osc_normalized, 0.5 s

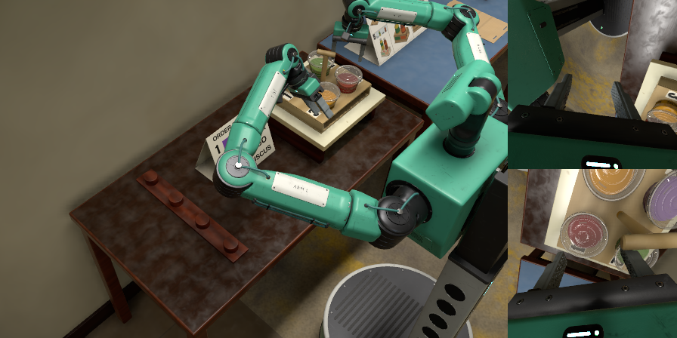R 593 -267 310, 0 0 -100, 83 55 0, 81. L 435 70 389, -55 -27 -79, 84 -23 -50, 59. Base. Camera -231 1053 1526, 44 -46 -77, -72 -69 0

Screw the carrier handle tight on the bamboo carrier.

[0.030, 0.243, -0.003, 0.002, -0.007, 0.344, -0.46, 0.001, 0.003, -0.001, 0.000, 0.000, 0.000, -0.08, 0.000, 0.000, 0.000]
